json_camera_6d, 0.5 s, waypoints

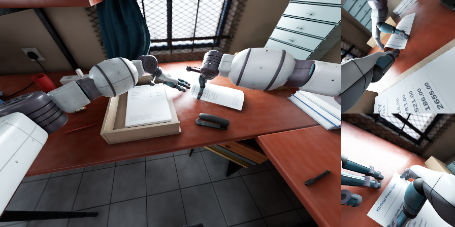R 197 -158 737, 0 65 76, 33 -72 61, 119, tips 20 -31 141, 30 142 145, 6 147 144. L 3 -142 760, 2 51 86, -97 23 -12, 34, tips 73 -128 92, 38 -177 120, 6 -188 126. Camera 457, 0 -66 -75
{"right": {"position": [0.197, -0.158, 0.737], "rotation": [-0.943, -0.255, 0.216, 0.334, -0.720, 0.608], "gripper": 0.119, "thumb": [0.020, -0.031, 0.141], "index": [0.030, 0.142, 0.145], "middle": [0.006, 0.147, 0.144]}, "left": {"position": [0.003, -0.142, 0.760], "rotation": [0.258, 0.829, -0.496, -0.966, 0.231, -0.116], "gripper": 0.034, "thumb": [0.073, -0.128, 0.092], "index": [0.038, -0.177, 0.120], "middle": [0.006, -0.188, 0.126]}}

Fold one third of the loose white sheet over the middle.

{"right": {"position": [0.198, -0.151, 0.744], "rotation": [-0.944, -0.251, 0.213, 0.330, -0.716, 0.616], "gripper": 0.119, "thumb": [0.021, -0.031, 0.141], "index": [0.030, 0.142, 0.146], "middle": [0.006, 0.145, 0.144]}, "left": {"position": [0.045, -0.140, 0.753], "rotation": [0.261, 0.826, -0.499, -0.965, 0.224, -0.134], "gripper": 0.034, "thumb": [0.073, -0.128, 0.092], "index": [0.038, -0.177, 0.120], "middle": [0.007, -0.188, 0.127]}}
